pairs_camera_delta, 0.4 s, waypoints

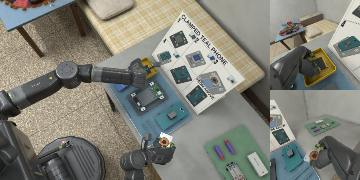R 137 229 893, 23 -26 94, 92 36 -13, 25, tips 15 17 125, 15 69 126, 7 44 66, -10 42 59, -21 41 53. L 49 -113 1103, 34 17 92, 45 83 -32, 19, tips 15 -23 124, 15 -70 126, 7 -44 67, -10 -42 59, -22 -41 53. Base. Camera 1013, 1 -37 -93

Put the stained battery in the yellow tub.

R: position x=+0 y=+0 z=+0 grip=-15 thumb thumb_x=+0 thumb_y=+7 thumb_z=-1 index index_x=+1 index_y=-7 index_z=-2 middle middle_x=+0 middle_y=+0 middle_z=+0 ring ring_x=+0 ring_y=+0 ring_z=+0 little little_x=+0 little_y=+0 little_z=+0 | L: position x=+0 y=-1 z=-2 grip=+13 thumb thumb_x=+0 thumb_y=+8 thumb_z=+0 index index_x=+0 index_y=-9 index_z=+0 middle middle_x=+0 middle_y=+0 middle_z=+8 ring ring_x=+0 ring_y=+1 ring_z=+6 little little_x=+1 little_y=+2 little_z=+5 | base forward=+0 left=+0 turn_left=+0.0
